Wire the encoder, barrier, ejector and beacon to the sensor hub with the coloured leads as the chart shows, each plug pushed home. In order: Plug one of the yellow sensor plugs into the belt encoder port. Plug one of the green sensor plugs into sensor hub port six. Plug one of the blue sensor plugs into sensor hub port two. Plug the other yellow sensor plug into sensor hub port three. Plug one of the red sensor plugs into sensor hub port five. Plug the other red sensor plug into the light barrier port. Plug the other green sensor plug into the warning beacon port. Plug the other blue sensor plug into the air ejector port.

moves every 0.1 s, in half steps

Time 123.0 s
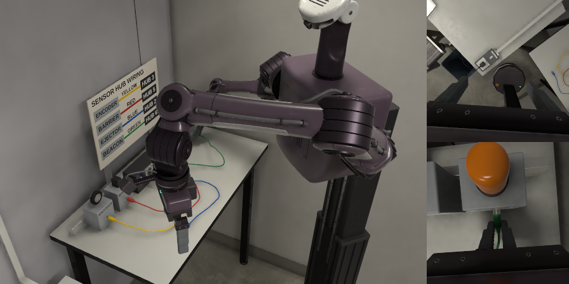C535 R479776664471595515546500589013e553684608 L479664404500600500468500595110e553592394

hold
R486496507
R482496509
hold
hold
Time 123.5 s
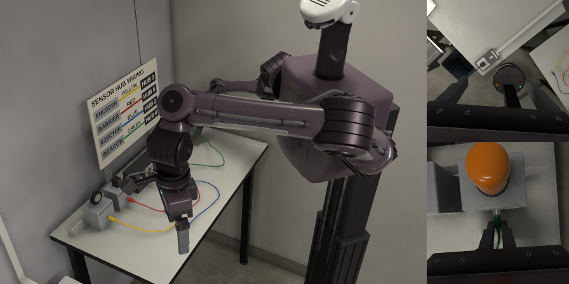C535 R479776664472595514546500589013e552684609 L480664404500600500467500595110e553592394

hold
R490494504502500506517
R498494502
R500494500502500504500
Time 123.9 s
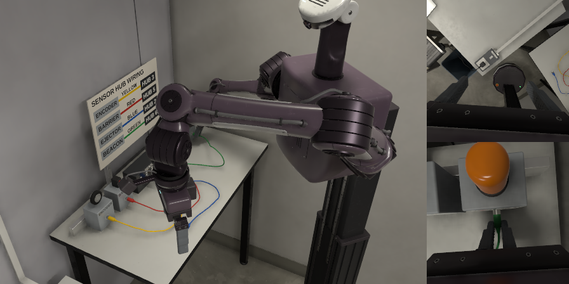C535 R479776664471595515545500589013e553684608 L479664404500600500467500595110e553592394

hold
hold
hold
hold
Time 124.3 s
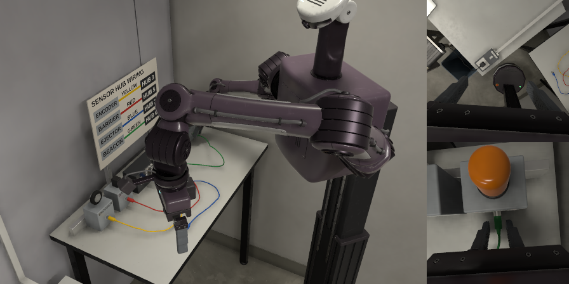C535 R478775664470594515545500589030e554684608 L479664404500600500467500595110e553592394

hold
hold
hold
hold
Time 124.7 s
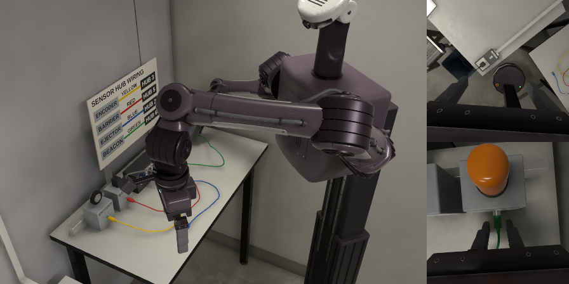C535 R479776664470594515546500589030e554684608 L479663404500600500467500595110e553592394

R504474496
R507452486500496500500
R508448456500484500500
R505458426500474500500
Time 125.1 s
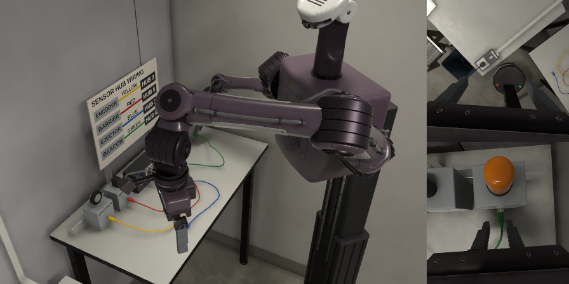C535 R479768660469594514541500591030e561683608 L479664404500600500467500595110e553592394

R502472406500468500500
R500486396500466500500
R498494392500466500500
R498498392498466502500
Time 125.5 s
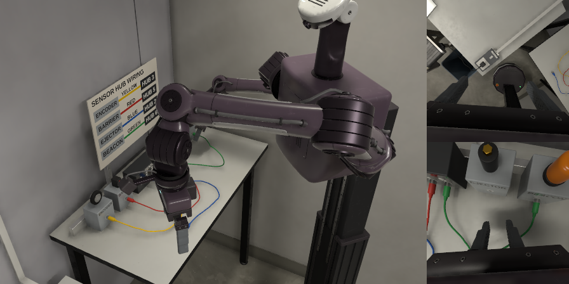C535 R479764641467594507520499598030e570684605 L479664404500600500467500595110e553592394

R500500394498464500500
R502500394500464500500e514498495
R500498394500466500500e512496498
R500498394498466500500
